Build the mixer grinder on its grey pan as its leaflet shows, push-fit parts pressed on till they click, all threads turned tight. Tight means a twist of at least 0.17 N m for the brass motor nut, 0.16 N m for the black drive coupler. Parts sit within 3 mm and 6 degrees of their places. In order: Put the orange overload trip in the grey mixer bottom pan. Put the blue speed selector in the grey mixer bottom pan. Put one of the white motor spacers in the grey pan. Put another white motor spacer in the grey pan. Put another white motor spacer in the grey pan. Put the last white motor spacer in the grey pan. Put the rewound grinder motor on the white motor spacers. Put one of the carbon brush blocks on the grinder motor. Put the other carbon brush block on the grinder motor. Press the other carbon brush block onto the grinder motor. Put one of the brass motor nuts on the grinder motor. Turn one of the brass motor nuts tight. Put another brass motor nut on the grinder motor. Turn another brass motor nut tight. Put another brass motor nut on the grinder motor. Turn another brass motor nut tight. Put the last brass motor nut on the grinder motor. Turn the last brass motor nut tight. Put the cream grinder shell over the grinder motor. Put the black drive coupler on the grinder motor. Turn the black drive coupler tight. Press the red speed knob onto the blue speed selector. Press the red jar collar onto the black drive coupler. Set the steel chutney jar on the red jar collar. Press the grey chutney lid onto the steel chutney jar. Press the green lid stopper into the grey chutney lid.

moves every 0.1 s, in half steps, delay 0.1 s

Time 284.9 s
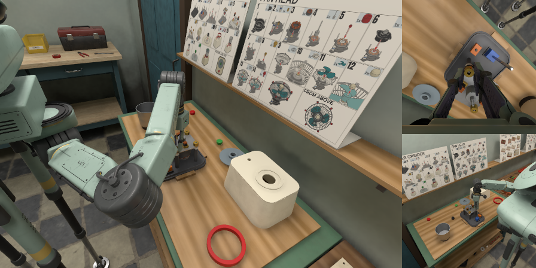C536 R479619397500600500408500539020e469578310

R500500500500550500500
R500500500500596500500e483456495
R500500500500618500500
R500500500500622500500
R500500500500624500500
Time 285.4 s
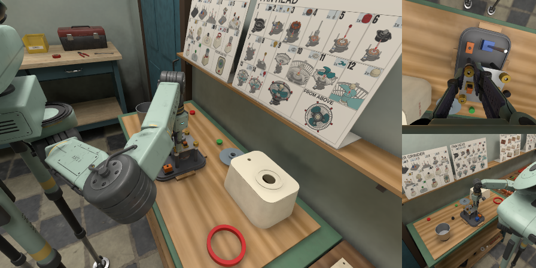C536 R479619397500600500453500589020e465568309

R500500500500622500500
R500500500500624500500e487472500
R500500500500622500500e497496501
R499500502500620500500e502502501
R499500502500622500500e504506501
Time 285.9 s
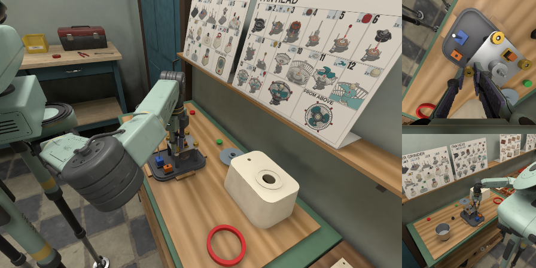C536 R479619397500600500549500587020e462562308

R499500502500626500500e504504501
R499500502500622500500e500498500
R499500502500622500500e501500498
R499500502502624501500e497496501
R499500502502624501500e500502500
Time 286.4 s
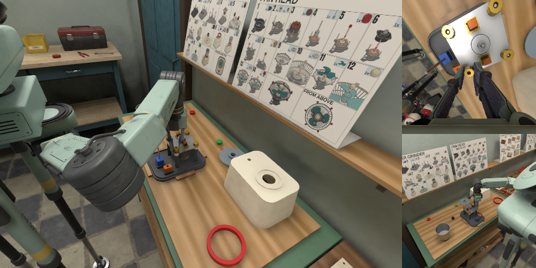C536 R479619397500600500598500483020e463562309

R501500503500622500500e500498500
R502500501500624500500e500500500
R502500501500624500500e501502498
R502500501500624500500e501502498
R502500501500624500500e503506499
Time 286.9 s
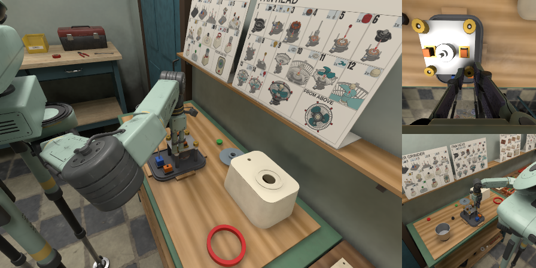C536 R479619397500600500528500404020e463562309

R502500501501622498500e501504498
R502500501500624500500e498498499
R502500501500624500500e500500500
R500500500500616500500e498496499
R500500500500574500500
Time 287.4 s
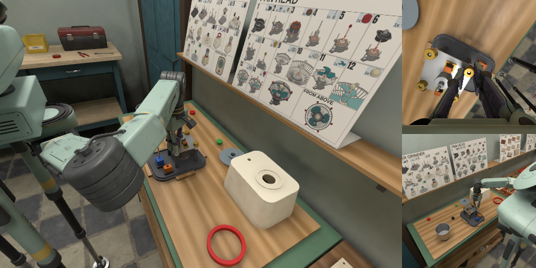C536 R479619397500600500435500424020e463562309

R500500500500530500500
hold
hold
R500500500500498500510
R500500500500498500505
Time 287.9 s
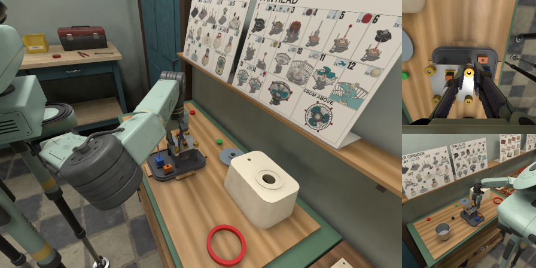C536 R479619397500600500413500450020e462561309

hold
hold
R500500500500492500500
R500500500500452500500
R500500500500406500500
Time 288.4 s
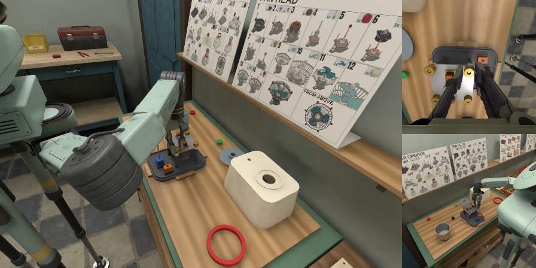C536 R479619397500600500415500448025e462561309

R500498500500384500500e525556501
R500498500501376498500
R499500502500376500500e513528504
R500502500498374499500e507510504
R500500500498376499500e500494500
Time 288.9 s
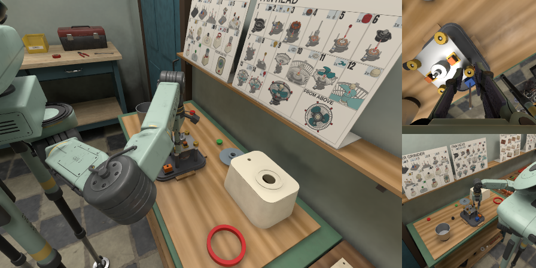C536 R479618397500600500495500400025e467572309

R500500500500376500500e499498497
R498500499500376500500e497496497
R498500499500378500500e501506498
R500500500500378500500e501502498
R500500500500376500500e498496499
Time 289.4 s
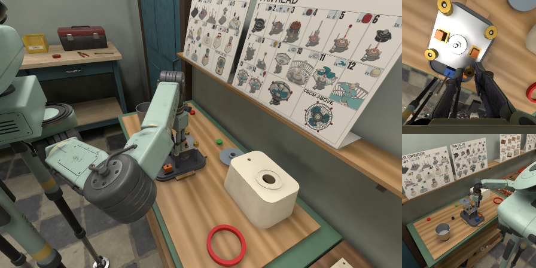C536 R479619397500600500593500463025e467572309

R501500498500378500500e498498499
R501500498500378500500e499502497
R500500500500378500500e502506501
R500500500500374500500e498496499
R500500500500374500500e502504501
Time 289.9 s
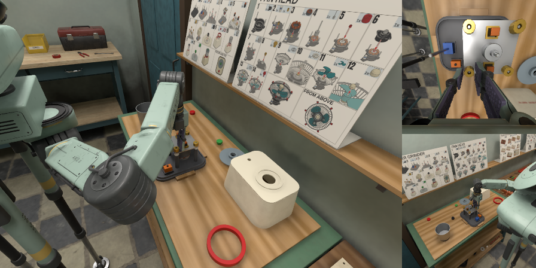C536 R479619397500600500575500566025e467572309

R503500499500374500500e498496499
R500500500500376500500e502506501
R500500500500378500500e498496499
R500500500500378500500e503506503
R502500501500378500500e500498500
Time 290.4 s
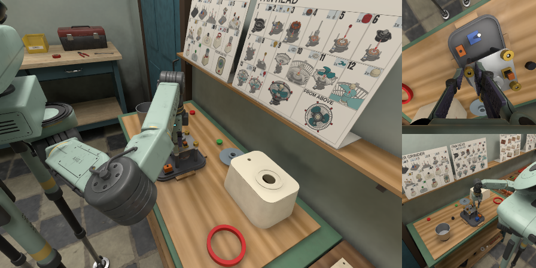C536 R479619397500600500483500599025e467573309

R501500503500378500500
R500500500500386500500e513530506
R499500502500426500500
R500500500500472500500
hold
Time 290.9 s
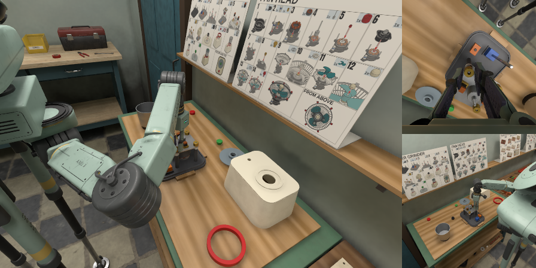C536 R479618397500600500409500542025e469577310

hold
R500500500498500499490
hold
hold
hold
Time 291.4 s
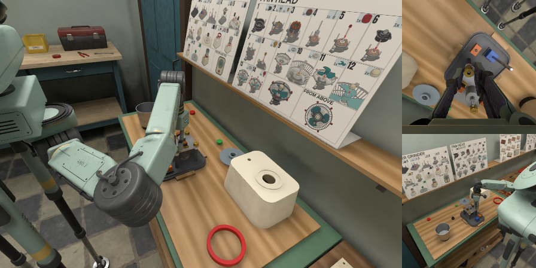C536 R479618397500600499408500539021e469577310

hold
hold
R500500500502508501493
R500500500502550501504
R499500502500596500500
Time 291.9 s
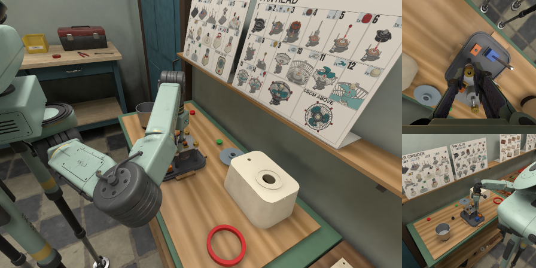C536 R479618397500600500411500545019e469577310

R499500502500618500500e478446495
R499500502500622500500
R499500502500624500500
R499500502500624500500
R499500502500624500500e489474501
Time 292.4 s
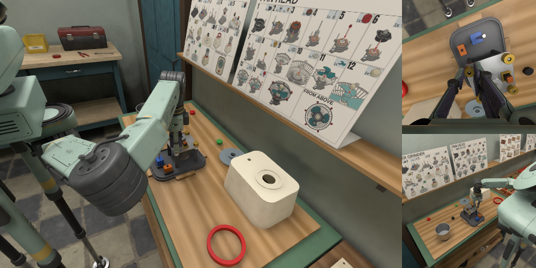C536 R479619397500600500495500600019e464565308

R499500502500624500500e504504501
R501500503500624500500e504504501
R501500503500622500500e502502501
R502500501500624500500e500502500
R502500501500622500500e499498502
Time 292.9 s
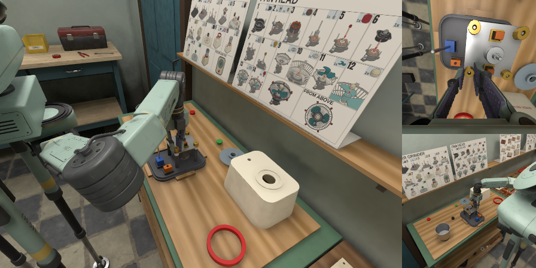C536 R479619397500600500588500548019e463562309

R502500501500622500500e502502501
R502500501500624500500e498496499
R502500501500624500500e500502500
R502500501500624500500e504508501
R502500501500622500500e502502501
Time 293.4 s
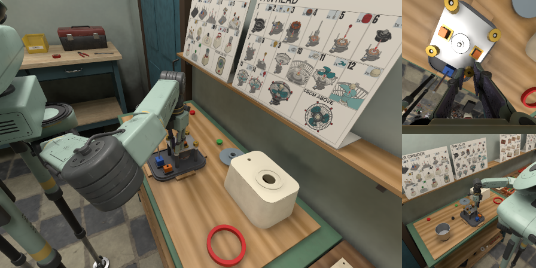C536 R479619397500600500582500442019e462562309

R500500500500624500500e502504501
R500500500500622500500e498496499
R500500500500622500500e500500500
R500500500500624500500e500500500
R500500500500624500500e499498502
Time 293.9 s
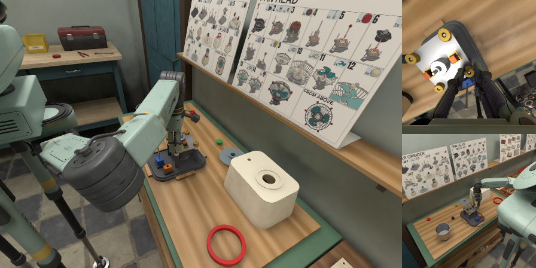C536 R479619397500600500474500403019e463562308

R500500500500624500500e500500500
R500500500500616500500e497494501
R500500500500574500500
R500500500500528500500
hold
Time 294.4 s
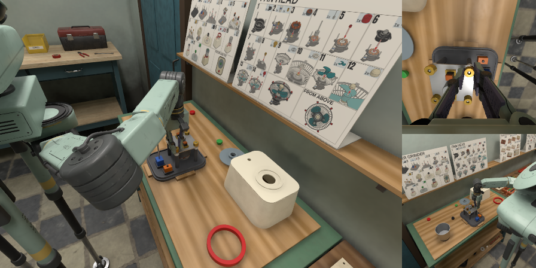C536 R479619397500600500414500449019e462561309

hold
R500500500500500500510
R500500500500500500505
hold
hold
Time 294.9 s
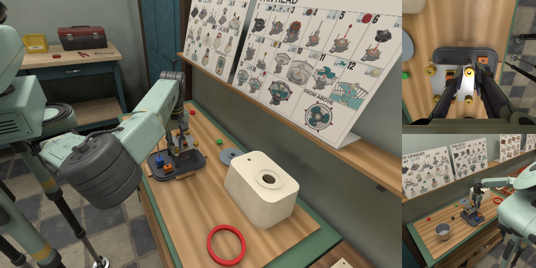C536 R479619397500600500413500450025e462560309

R500500500500492500500
R500500500500450500500
R500500500500404500500e523548501
R499500502500382500500
R500500500500378500500
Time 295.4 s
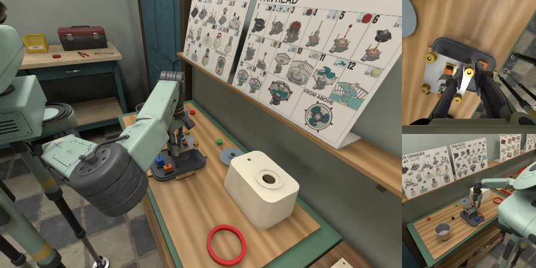C536 R479619397500600500454500411025e465568308

R498500499500380500500e511528504
R500500500500378500500e507514504
R500500500498378499500e499492502
R500500500500374500500
R498500499500376500500e498498499
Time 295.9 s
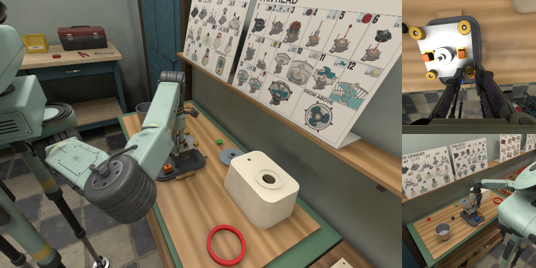C536 R479619397500600500550500413025e467572309

R500500500500378500500e498496499
R500498500500378500500e497492497
R500500500500376500500e503506499
R501500498500376500500e501504498
R500500500500378500500e498496499
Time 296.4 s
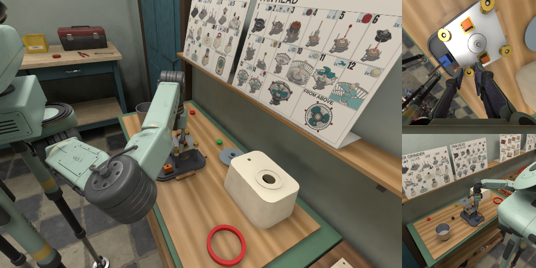C536 R479619397500600500600500506025e467572309

R500500500500376500500e498496499
R500500500500376500500e496492499
R500500500500376500500e503508499
R501500498500378500500e500502500
R500500500500378500500e500500500
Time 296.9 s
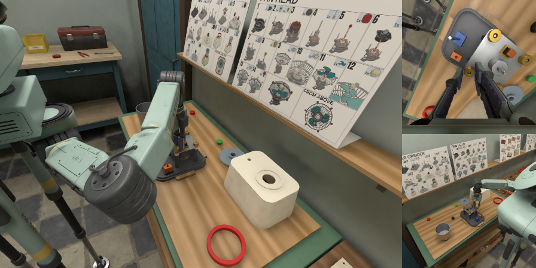C536 R479618397500600500528500596025e467573309

R500500500500376500500e496492499
R500500500500376500500e502506501
R502500501500376500500e500500500
R501500503500376500500
R500500500500382500500e513530506
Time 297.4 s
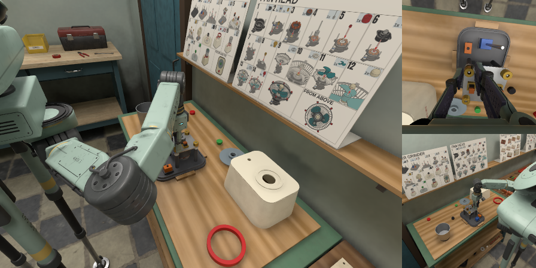C536 R479618397500600500434500576025e467573309

R500502500500426500500
R500500500500472500500
hold
hold
R500500500500500500490
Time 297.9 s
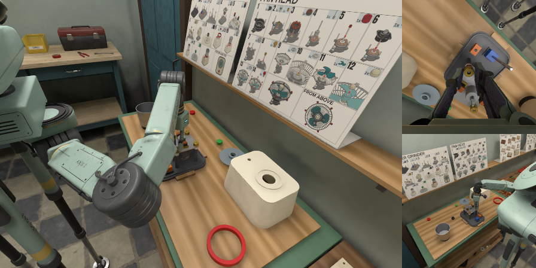C536 R479618397500600500408500540025e469577310

hold
hold
hold
R499500502500508500500
R499500502500550500493
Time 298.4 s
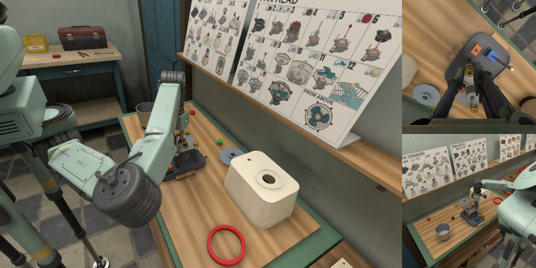C536 R479618397500600500408500540020e469577310

R499500502500596500504
R499500502500618500500
R499500502500624500500e476440497
R499500502500624500500
R499500502500622500500e484462499
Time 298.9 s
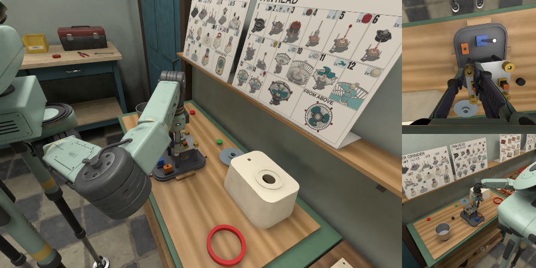C536 R479619397500600500474500597019e465567309

R499500502500622500500e491480501
R499500502500624500500e500500500
R499500502500622500500e498496499
R501500503500624500500e502502501
R501500503500622500500e500500500
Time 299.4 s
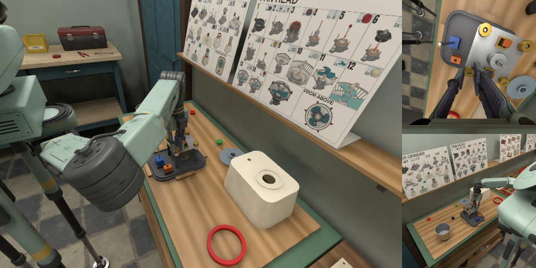C536 R479619397500600500575500566019e463562309

R501500503501622498500e498498499
R502500501501622498500e501502498
R502500501500624500500e503504499
R502500501500622500500e503504499
R502500501500624500500e502504501
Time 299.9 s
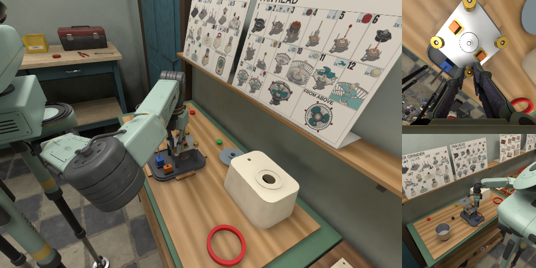C536 R479619397500600500592500462019e463562309

R502500501500624500500e498498499
R502500501500624500500e500502500
R500500500500624500500e496494499
R500500500498624499500e500498500
R501500498498624499500e500498500
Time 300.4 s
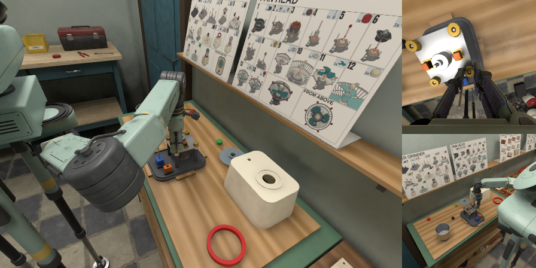C536 R479619397500600500495500400019e463562309

R501500498500622500500e498498499
R500500500500624500500e500500500
R500500500500616500500e497494501
R500500500500574500500
R500500500500528500500
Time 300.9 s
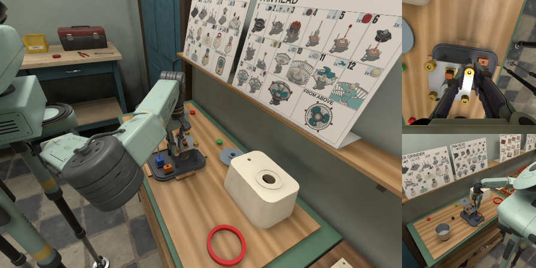C536 R479619397500600500415500448019e462561309

hold
hold
R500500500500498500510
R500500500500498500505
hold
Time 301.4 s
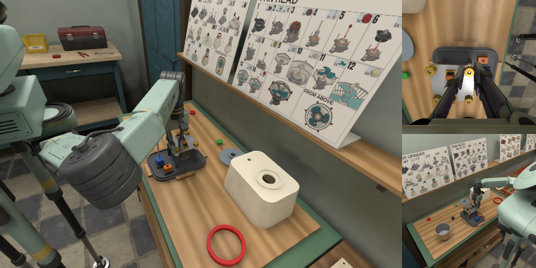C536 R479619397500600500413500450023e462560309

hold
R500500500500492500500
R500500500500452500500
R500500500500410500500e522546503
R500500500500386500500
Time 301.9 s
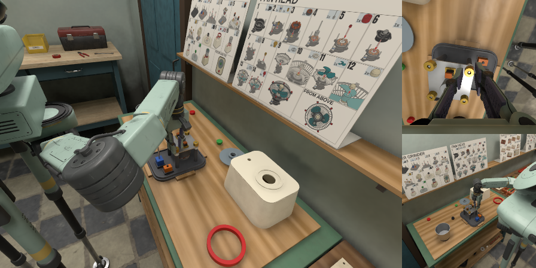C536 R479619397500600500427500431024e463562308

R500500500500382500500
R497500501500382500500e511524504
R499500502498380499500e508512502
R498500499498384499500e502500501
R500500500500382500500e503508499
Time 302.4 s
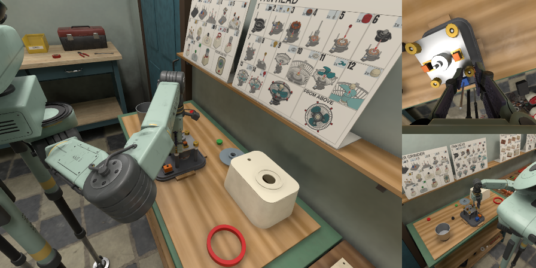C536 R479619398500600500524500403024e467572309

R501500498500380500500e498498499
R500500500500380500500e501504498
R498500499500382500500e498496499
R498500499500380500500e501504498
R501500498500380500500e496494499
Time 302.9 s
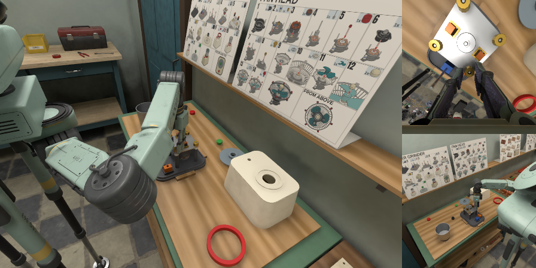C536 R479619397500600500599500486024e467572309

R500500500500382500500e502506501
R500500500500384500500e500500500
R500500500500380500500e503508499
R501500498500382500500e497494501
R500500500500382500500e498496499
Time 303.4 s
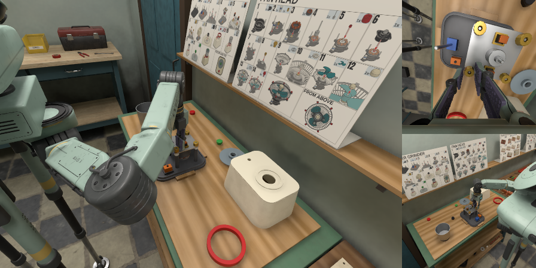C536 R479619397500600500560500580024e467573309

R502500501500382500500e498494499
R502500501500382500500e502504501
R501500498500380500500e500502500
R500500500500382500500e502504501
R500500500500380500500e499496502
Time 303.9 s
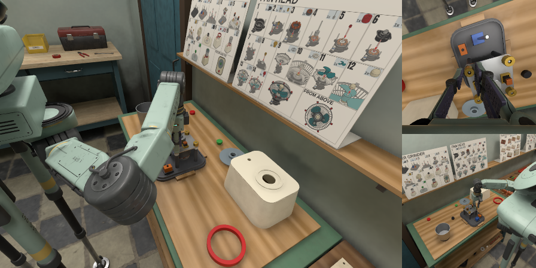C536 R479619397500600500468500595024e467573309

R499500502500390500500
R499500502500430500500
R499500502500472500500
hold
hold
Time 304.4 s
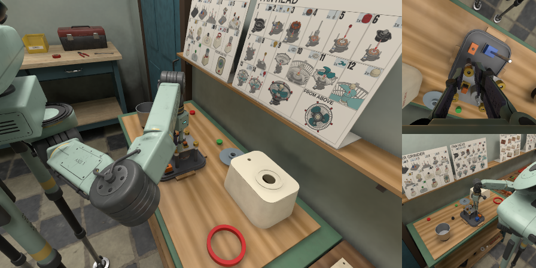C536 R479619397500600500418500557024e468575309

R502500501500500500487
hold
R500500500
hold
hold
hold
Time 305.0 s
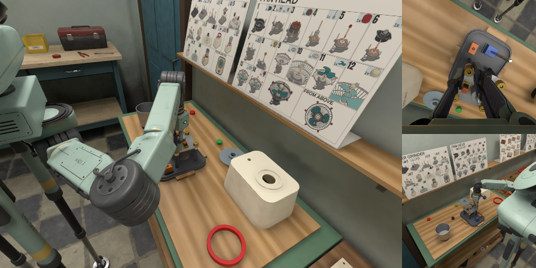C536 R479619397500600500418500557020e468575309

R500500500500524500500
R500500500500568500500e485462495
R500500500500602500500
R500500500500616500500
R500500500500616500500
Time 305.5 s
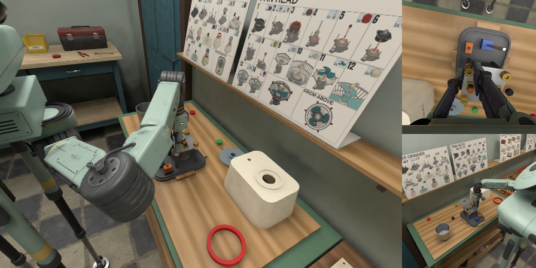C536 R479619397500600500448500585019e466569309

R500500500500616500500e483462501
R499500502500614500500e491480501
R499500502500614500500e502502501
R499500502500614500500e502502501
R499500502500616500500e504506501
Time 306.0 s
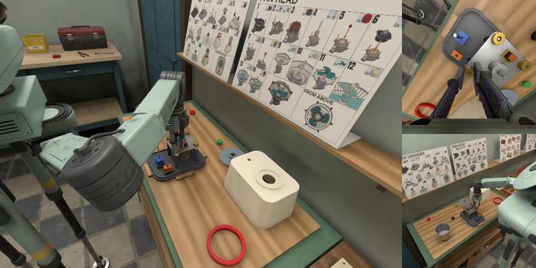C536 R479619397500600500547500588019e462562308

R499500502500614500500e497494501
R499500502500616500500e500500500
R500500500500616500500e500500500
R502500501500616500500e502502501
R502500501500614500500e504508499
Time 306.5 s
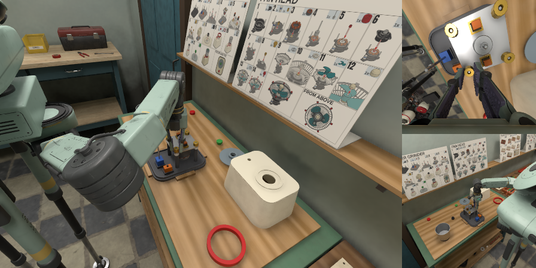C536 R479619397500600500600500503019e463562309

R502500501500614500500e500498500
R502500501500612500500e500500500
R502500501501614498500e496496499
R502500501501616498500e502506501
R500500500500614500500e502504501
